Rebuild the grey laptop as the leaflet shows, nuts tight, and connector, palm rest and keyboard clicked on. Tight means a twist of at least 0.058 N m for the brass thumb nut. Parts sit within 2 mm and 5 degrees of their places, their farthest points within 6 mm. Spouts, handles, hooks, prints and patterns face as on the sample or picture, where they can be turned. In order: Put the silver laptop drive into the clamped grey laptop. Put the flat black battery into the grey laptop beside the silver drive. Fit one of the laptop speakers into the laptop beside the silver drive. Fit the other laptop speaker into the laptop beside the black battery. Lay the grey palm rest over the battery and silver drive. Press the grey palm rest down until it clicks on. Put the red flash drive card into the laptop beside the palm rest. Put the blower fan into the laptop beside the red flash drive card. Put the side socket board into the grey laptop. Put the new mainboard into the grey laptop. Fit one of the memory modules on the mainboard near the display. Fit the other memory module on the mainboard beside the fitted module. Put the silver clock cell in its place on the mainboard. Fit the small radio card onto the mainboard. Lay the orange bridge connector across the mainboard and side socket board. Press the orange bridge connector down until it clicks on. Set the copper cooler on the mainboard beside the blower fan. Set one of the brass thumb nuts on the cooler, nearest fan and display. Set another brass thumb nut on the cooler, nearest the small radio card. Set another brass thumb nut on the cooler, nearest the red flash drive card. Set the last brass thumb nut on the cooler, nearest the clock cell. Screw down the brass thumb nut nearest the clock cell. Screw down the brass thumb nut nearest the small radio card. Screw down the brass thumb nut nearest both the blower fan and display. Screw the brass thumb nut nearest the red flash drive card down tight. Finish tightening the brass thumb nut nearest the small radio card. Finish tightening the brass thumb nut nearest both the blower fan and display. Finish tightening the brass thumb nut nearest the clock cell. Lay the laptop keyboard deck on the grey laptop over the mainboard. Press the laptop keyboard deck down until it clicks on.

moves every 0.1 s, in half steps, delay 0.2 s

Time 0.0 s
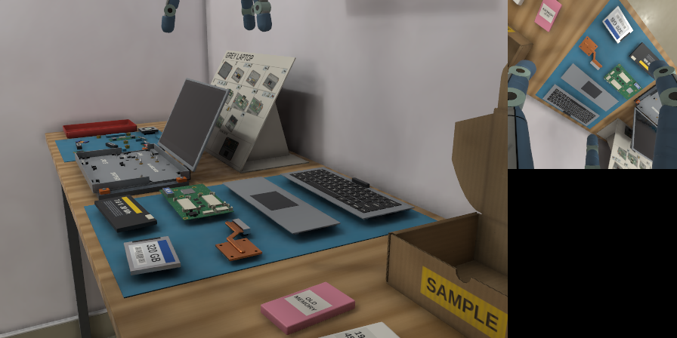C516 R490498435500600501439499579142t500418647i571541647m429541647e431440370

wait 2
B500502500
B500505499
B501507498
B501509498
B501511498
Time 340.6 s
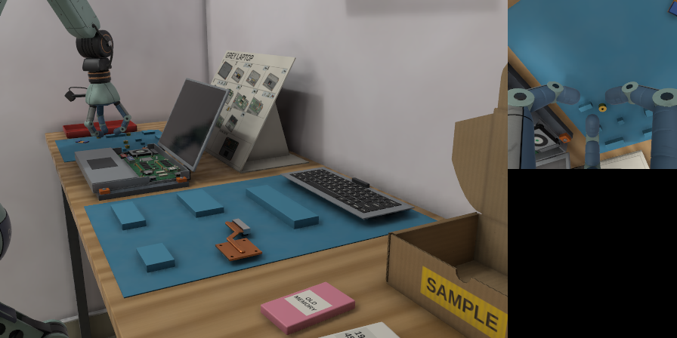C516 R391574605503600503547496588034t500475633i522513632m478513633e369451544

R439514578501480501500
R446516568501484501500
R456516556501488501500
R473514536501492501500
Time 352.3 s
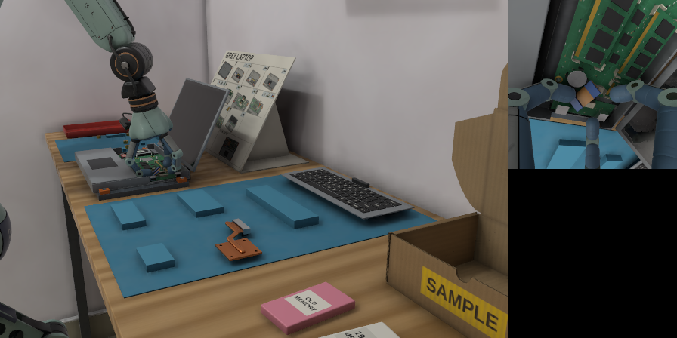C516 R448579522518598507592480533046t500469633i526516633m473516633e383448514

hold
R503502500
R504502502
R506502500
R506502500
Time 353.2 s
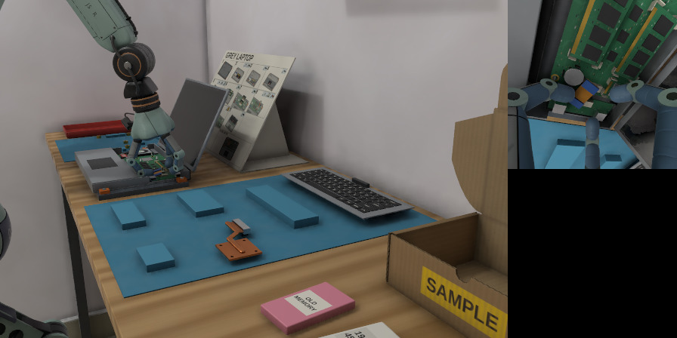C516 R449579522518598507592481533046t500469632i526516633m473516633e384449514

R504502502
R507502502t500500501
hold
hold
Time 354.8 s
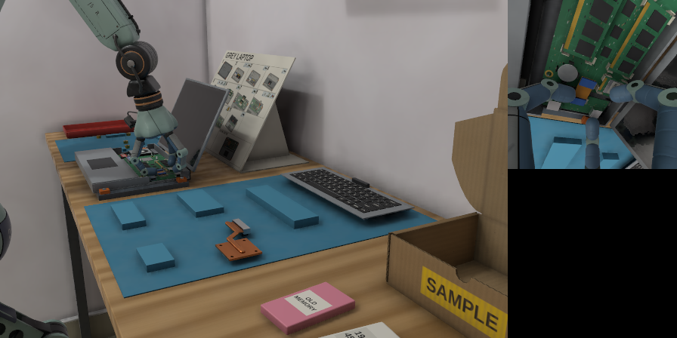C516 R450578522519598507592480533045t500469633i526516633m473516633e384448514

R500498503
R498498504
R498500504
hold
R501500501
R503500503
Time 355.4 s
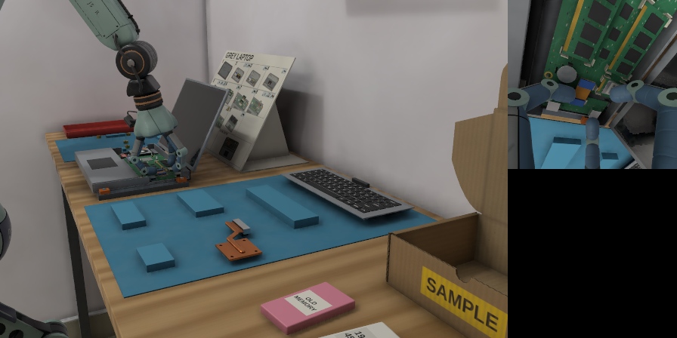C516 R450578523519598507592480533045t500469633i526516633m473516633e384448514

hold
R503500500
hold
R500500500
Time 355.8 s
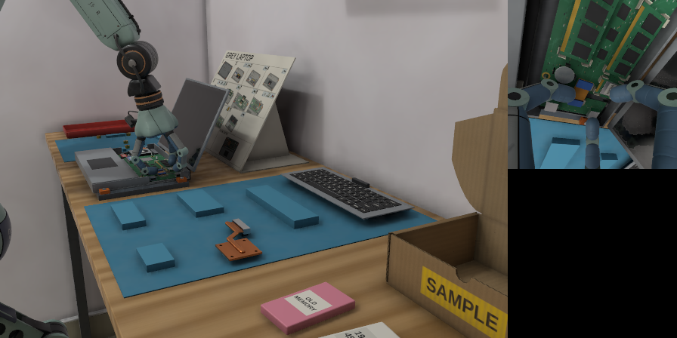C516 R451578524519598507592480533045t500469633i526516633m473516633e384449514

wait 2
R497500500
R496502498
R496502498
hold
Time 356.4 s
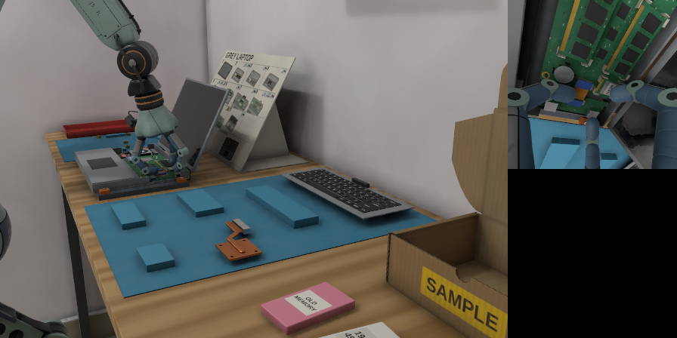C516 R450578523519598507592480533045t500469633i526516633m473516633e384448514

R500504500t500499501
Rt500499500
R503500500
R504500502
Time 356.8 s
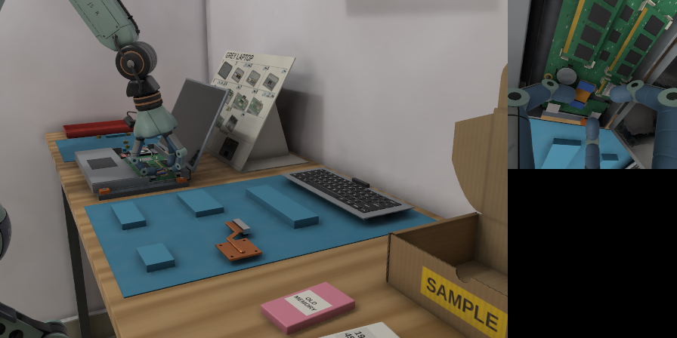C516 R450579523519598507592480533045t500470633i526516633m473516633e384449514

hold
R501500501
R501500501
hold
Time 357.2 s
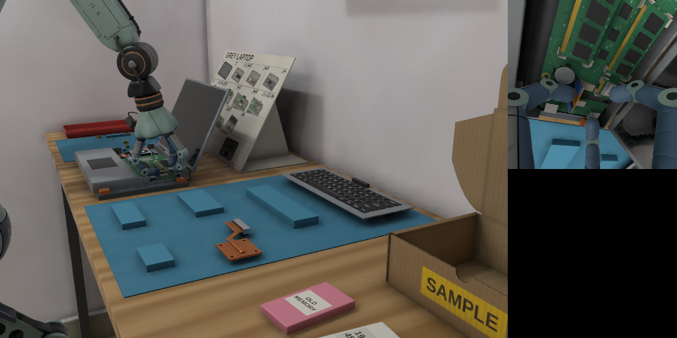C516 R450579523519598507592480533046t500469633i526516633m473516633e384449515

hold
Rt500501500
R500498500
R500496500
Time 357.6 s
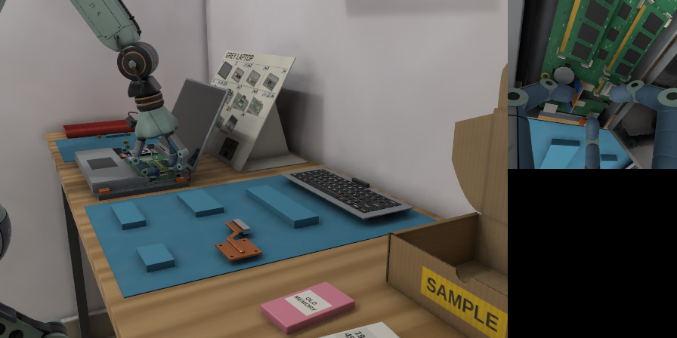C516 R451578524519598507592480533046t500468633i526516633m473516633e384449515

R500496500
R501494501
R500500500
hold
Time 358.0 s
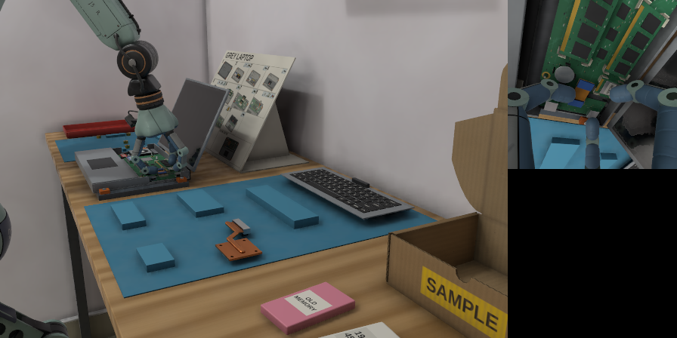C516 R451577524519598507592480533046t500469633i526516633m473516633e384448514

hold
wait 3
R497496500
R497494500499498501500t500503500i495497500m504497500
R496494498498496504500
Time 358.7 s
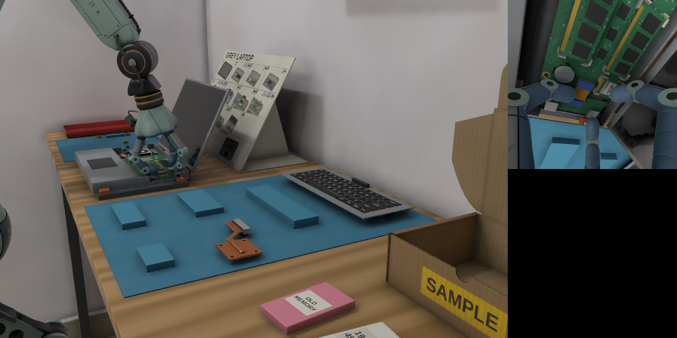C516 R450578524519598507592480533045t500469633i526516633m473516633e383448514

R494496500497496508500m504497500
R492498500495496510500t500503500i498498499m502499499
R492500500494496511500t500506498i495497497m505497497
R493500498495496510500t500501500i498498499m502499499
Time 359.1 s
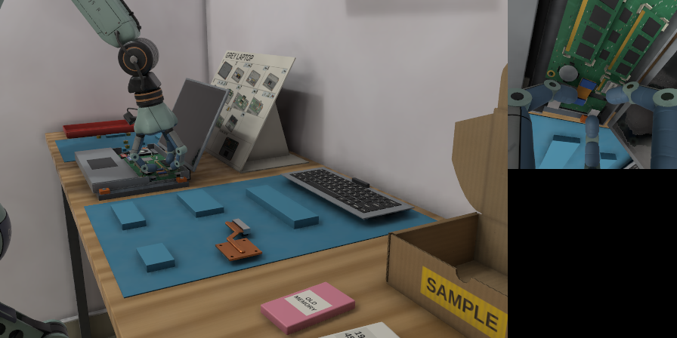C516 R449577523514599505592485536037t500472632i522513633m477513633e383448515

R494500500497498506500t500503499i495497498m506497498
Rt500499501i502501501m498501501
R499498499499500501500
Rm497502502
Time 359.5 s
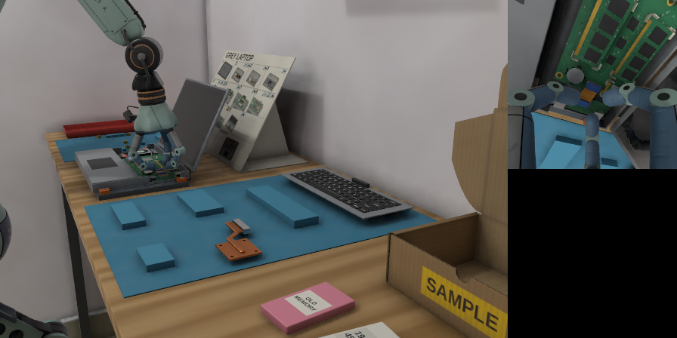C516 R448577523509600503592491538028t500476632i518510631m482511631e384449515

Ri502501501
R501502501
R501504501501500501500
R501508501
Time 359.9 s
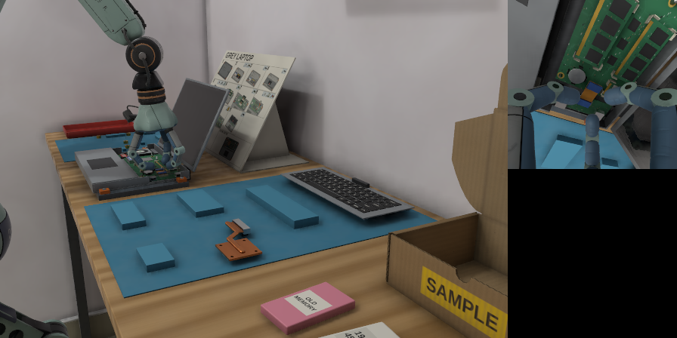C516 R447576523508600502592491538033t500475632i521512633m479512633e384449515

R501510499501500501500
R500510500
R501508501
R501506501
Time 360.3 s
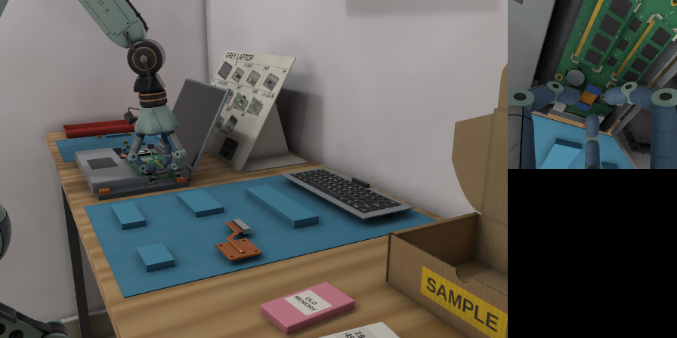C516 R448578523507600503592492538034t500475632i521512633m479512633e386450515

hold
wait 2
Rt500506500i496498500m504497500
hold
Ri495497500m505497500
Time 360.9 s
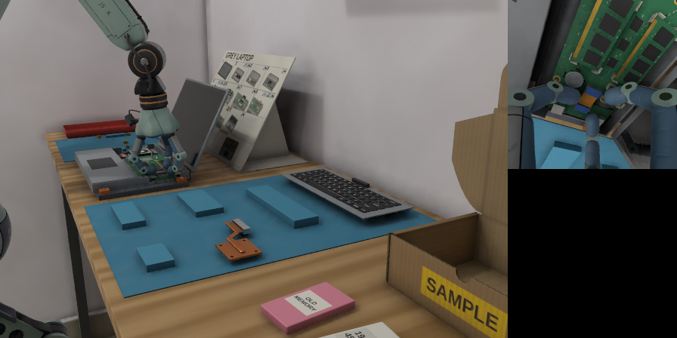C516 R448579523507600503592492538033t500475632i521512633m479512633e387450515

Rt500503500i496497500m505498500
Rt500498500i495497500m505497500
Rm505497500
Ri495497499m505496499
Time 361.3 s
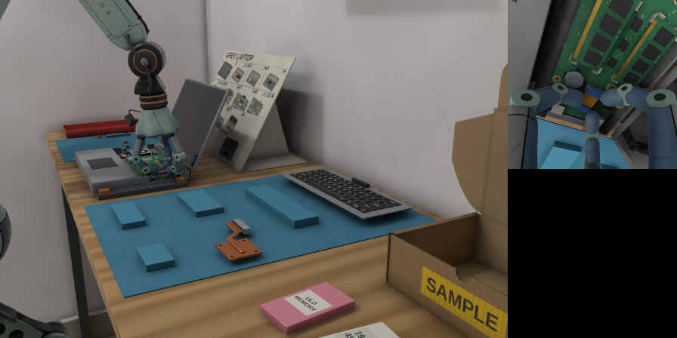C516 R448579523507600503592492538023t500480633i517510633m484510633e387450515

Ri495497499m505497499
Ri495497500m501499500
Ri496497500m499500500
Rt500503499i500499499m501499499
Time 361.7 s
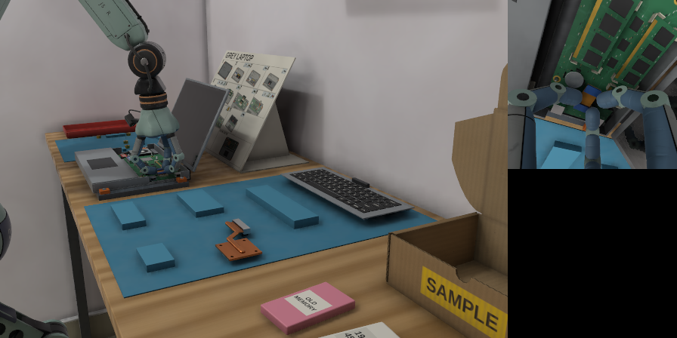C516 R448579523507600503592492538016t500477633i511507633m489507633e387450515

Rt500504498i500499498m503498498
hold
Rt500503499m502498499
Ri499498499
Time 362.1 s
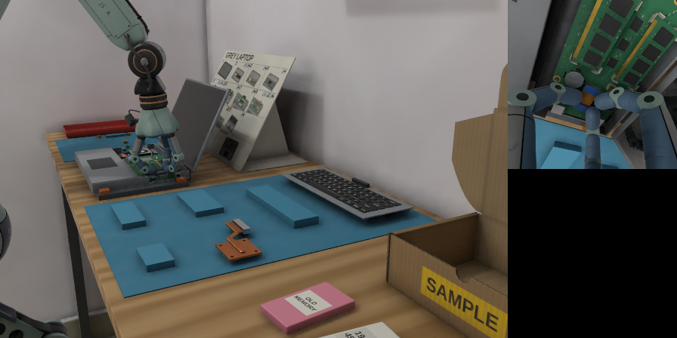C516 R448579523507600503592492538014t500478633i510506632m490507632e387450515

hold
Rt500502500i498499500m501499500
Rt500506500i497499501m503498501
Ri497499501
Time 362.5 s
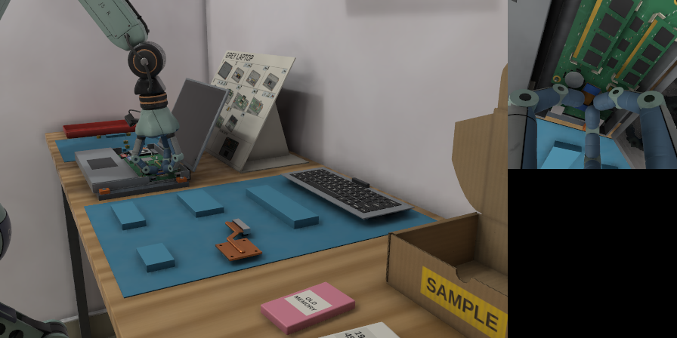C516 R448579523507600503592492538010t500481632i509505631m492505632e387450515

R500498500t500505501i497498501m504498501
R500496500t500499500i503502500m497502500
R499494499t500486500i516510499m483510499
R497494500t500482501i519512499m480512499
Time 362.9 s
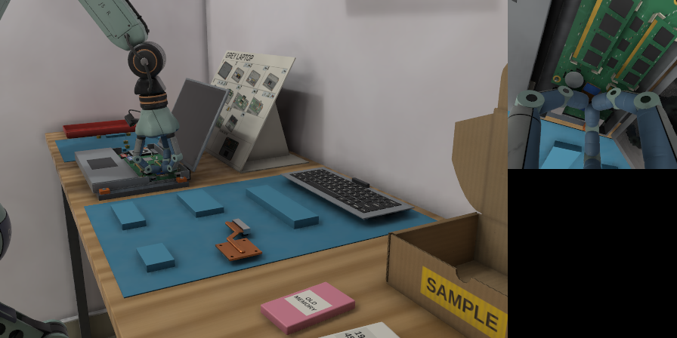C516 R448579523507600503592492538003t500487633i507504633m494503634e386450515

R494494500494500503500
R492494497488500505500
R489496497487500507500
R486496497484502506500t500500499
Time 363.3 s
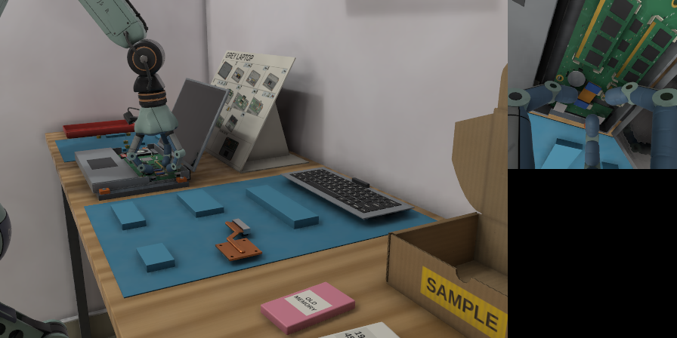C516 R447577523506600500592494539042t500470634i525515632m475514633e385449516

R485496495484502506500
R486496497484502506500
R486498497484502506500
R489500497487500507500
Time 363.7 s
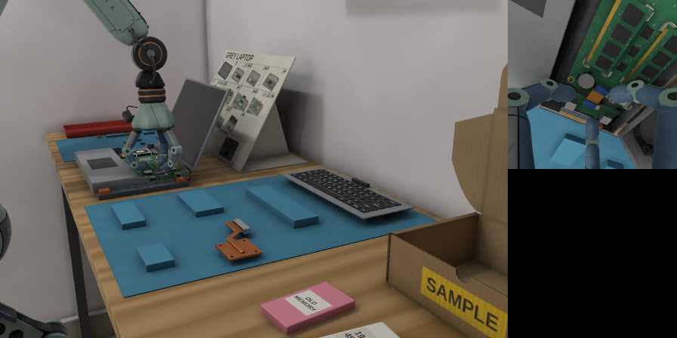C516 R444577522501599490592503538046t500469633i526516632m473515633e385450518

R493502498493500504500
R499504499
R499504499
hold
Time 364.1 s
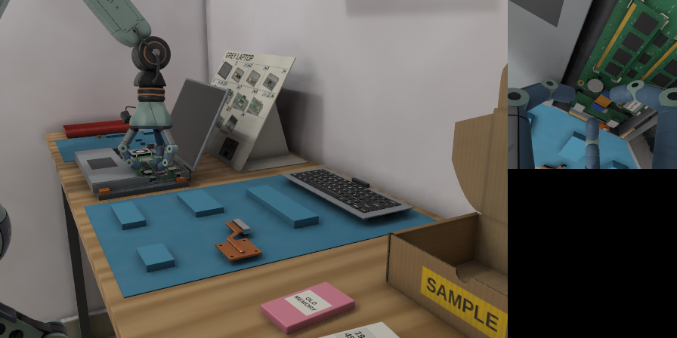C516 R441577521498598482592509537046t500469633i526516632m473515633e386450519

hold
hold
R501502501
R500504503
R499506501
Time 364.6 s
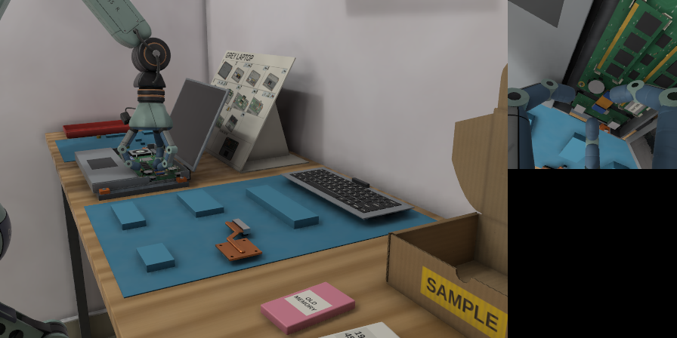C516 R441577521497598482593509537046t500469633i526516632m473515633e386451519

R499506501
R500504500
R501502499
R502500496
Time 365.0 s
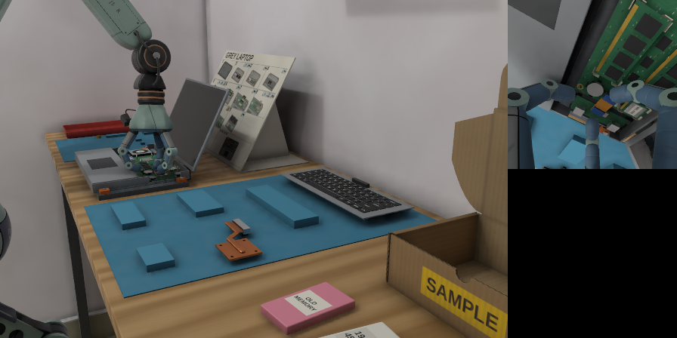C516 R441578522497598482593509537046t500469633i526516632m473515633e387451519

R502500496
R502500496
hold
R501500499
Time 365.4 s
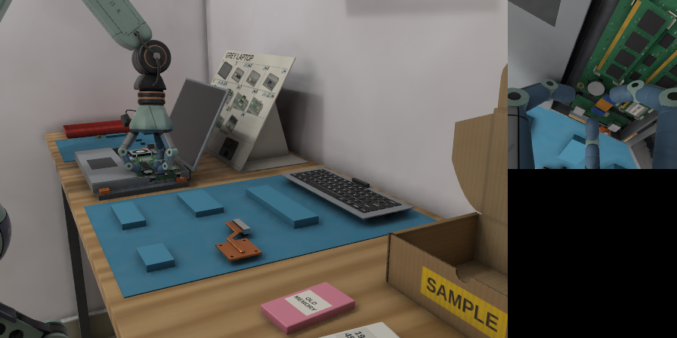C516 R442578521497598482592509537046t500469633i526516632m473515633e387451519

hold
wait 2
R501498499
R500496500
R501494501
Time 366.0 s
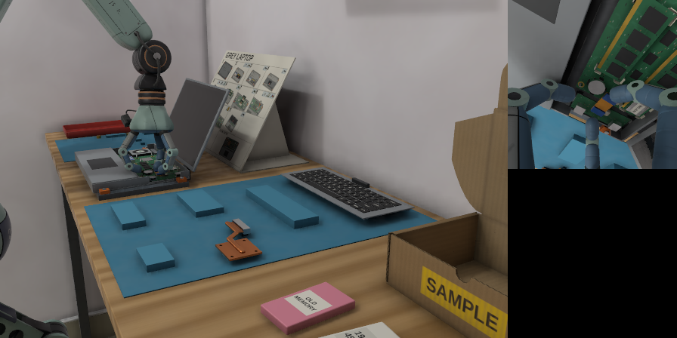C516 R442578520497598482593509537046t500469633i526516632m473515633e387451519

R506490503504500496500
R511490503510500491500
R517494504521502484500
R521498505528502480500
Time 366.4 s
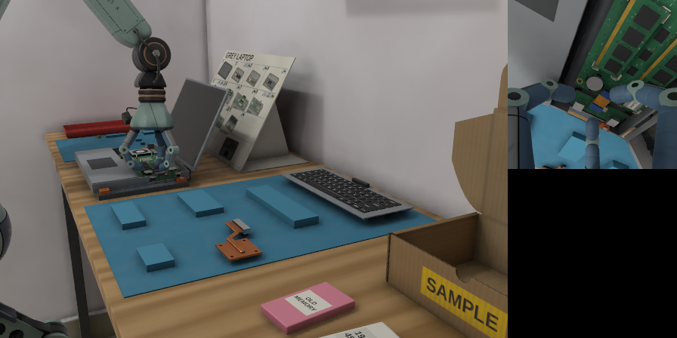C516 R443577521501599485593505537046t500469633i526516632m473515633e385450518

R521500505526502479500
R518500505523502481500
R513504502515502486500
R506508500
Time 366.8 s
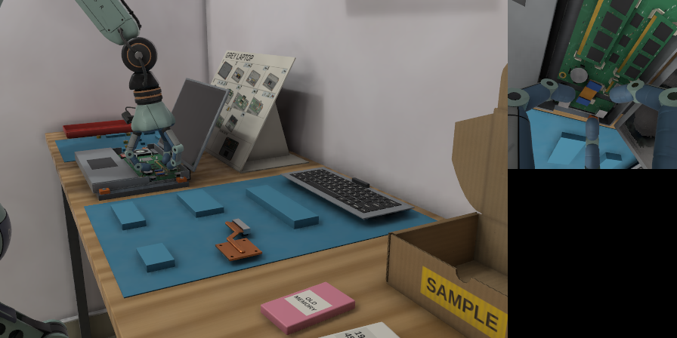C516 R448576523516599504593484534046t500469633i527516632m473515633e382448514

R501506501
hold
hold
hold
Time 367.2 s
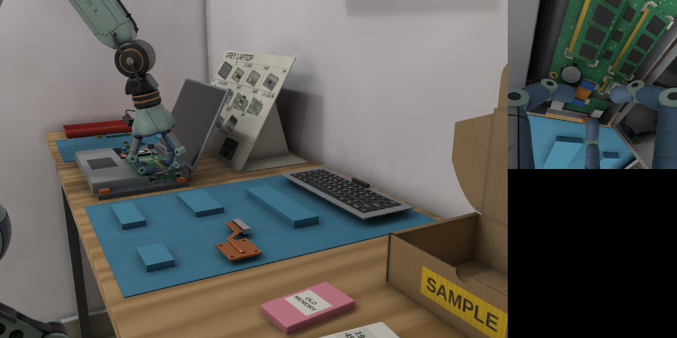C516 R449577523518598506592481533046t500469633i527516632m473515633e383448514

R501502499
R501504499
R501506499
R501506499
R500504500
R500504500
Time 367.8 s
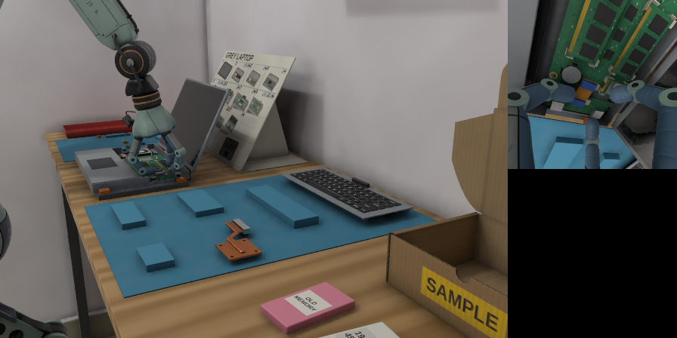C516 R449578522518598506592481533046t500469633i526516632m473515633e384448514

hold
hold
hold
hold
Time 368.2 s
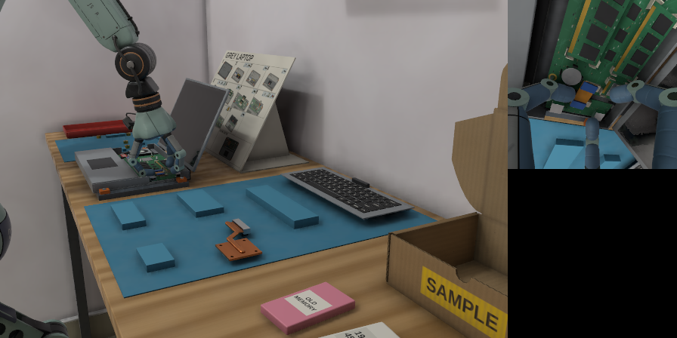C516 R449579522518598506592481533046t500469633i527516632m473515633e384449514

hold
R503500500
R504500502
R504500502
hold
R504500502
hold
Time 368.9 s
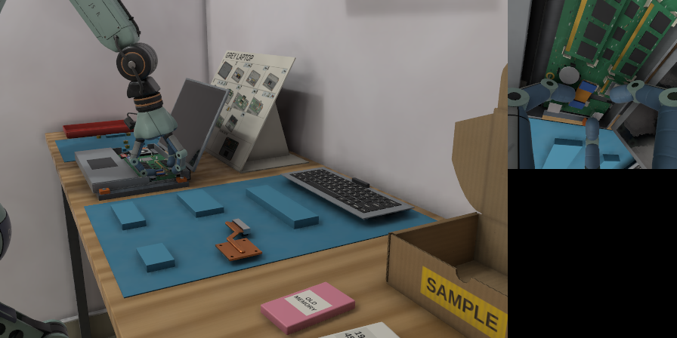C516 R450579522518598506592481533046t500469633i527516632m473515633e384449514

hold
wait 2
R501500501
hold
R501500501
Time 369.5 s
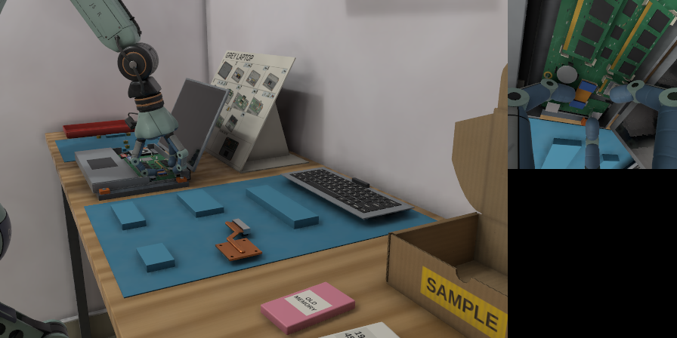C516 R451579523518598506592481533046t500469633i527516632m473515633e385449515

hold
R501500501
R503500500
hold
hold
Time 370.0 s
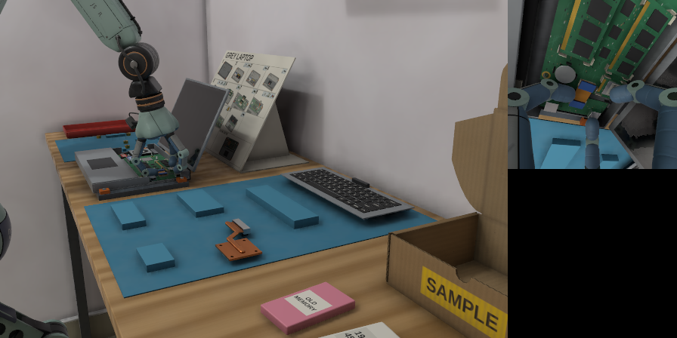C516 R451579523518598506592481533046t500469633i527516632m473515633e385449515

hold
R497498500
R497492500501500501500
R497488500500500503500t500503500i496497500m504498500
R494490500495500513500
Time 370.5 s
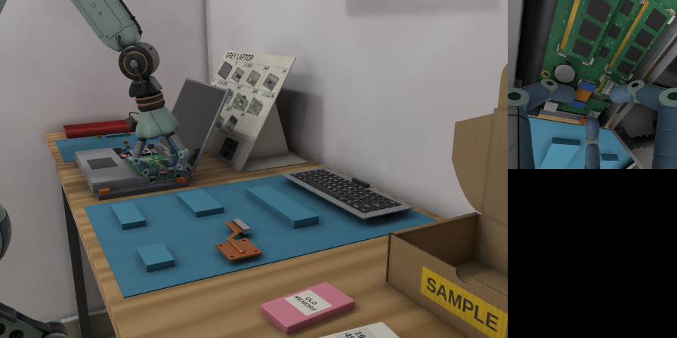C516 R451578523518598506592481533046t500469633i527516632m474515632e384449514

R490492501492500521500t500505500m504498500
R490494501491500522500t500505500i496498500m504497500
R493498501493500520500t500502499i498499499m502499499
R496500501497500511500t500503498i495497497m505497497
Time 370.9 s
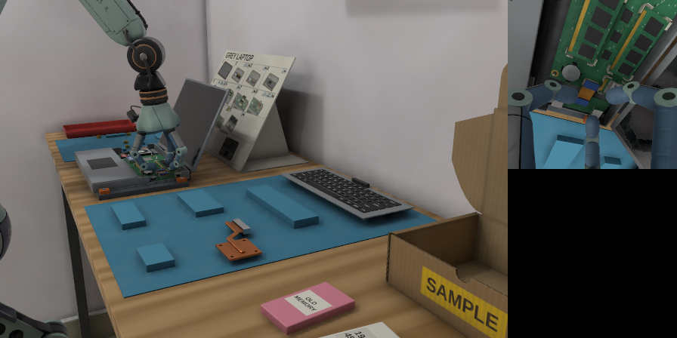C516 R448576523505600501594494534035t500474633i522513632m478513632e386450515

R499500499t500499500i499499500m501499500
Rt500502499i496497498m505497498
Rt500500501i500500501m500500501
Rt500504501i498499502m502499502
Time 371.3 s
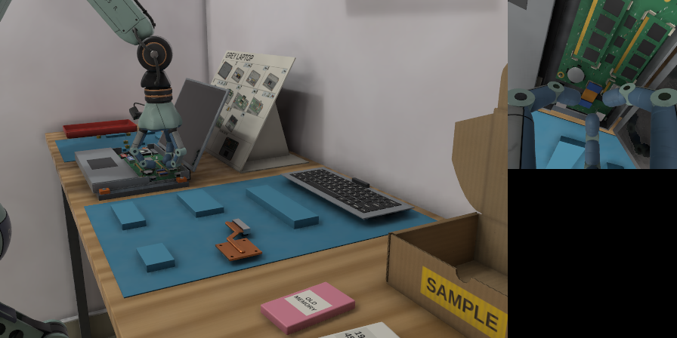C516 R448576523501600500594499534028t500476631i518510631m482510631e387450516

Rt500504501i498499502m502499502
R499502501t500505500i497498501m503498501
R497502500t500504500i496498500m504498500
R497502500t500504500i496498500m504498500
R499504499t500504500i496498500m504498500
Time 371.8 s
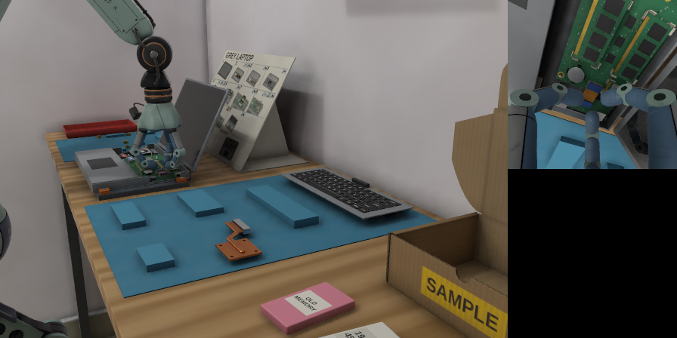C516 R448577523501600500594499534021t500481632i516509633m484509633e387450516

R499504499t500504500i496498500m504497500
R499504499t500504500i496498500m504497500
R497504500t500504500i496498500m505497500
Rt500504500i496497500m505498500
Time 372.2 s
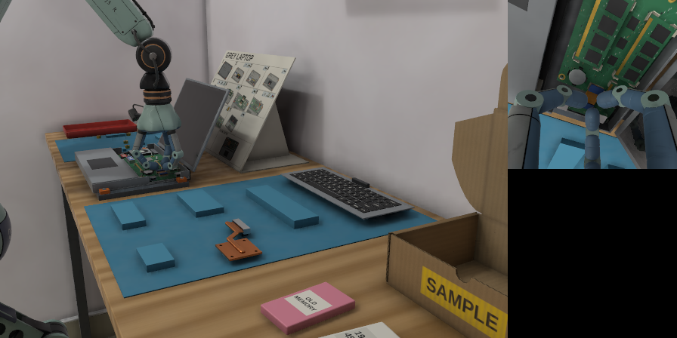C516 R447577523500600500594499534011t500486632i512507633m489506633e388451516

Rt500504500i496497500m505498500
Rt500505500i495497500m504498500
Rt500505500
Rt500501500i498499499m502499499
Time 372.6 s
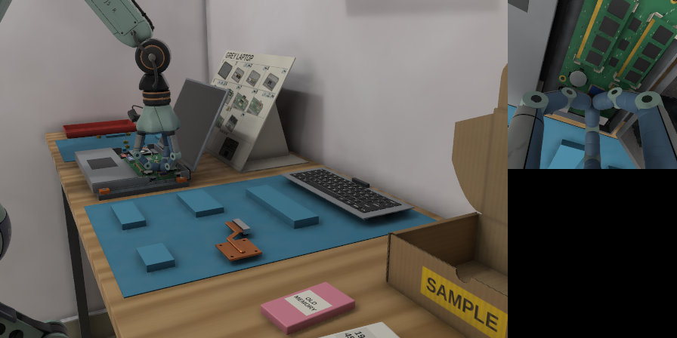C516 R447578523501600500594499534001t500491633i508504633m494504633e388451516

Rt500503498i495497496m506497496
R499502499m506496496
R499506499
R500512500
R500514500
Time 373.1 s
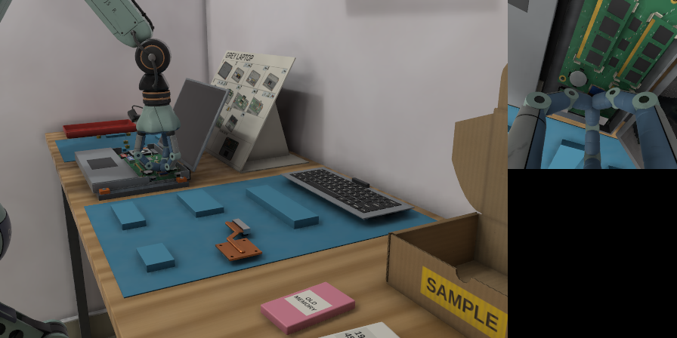C516 R447578523501600500594499534000t500492633i507503634m494503634e388451516

R500516500
hold
R499516501m504498498
Rt500503499i495498498
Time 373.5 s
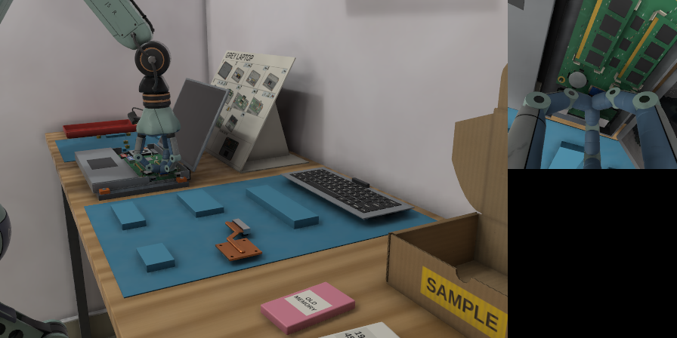C516 R447579523501600500594499534000t500492633i507503633m495503633e389451516

Rt500502499m504499498
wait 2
R497510500
R499504499i496498499
R503494492501498501500i497498499
R511484479501496501500t500501499m503500498
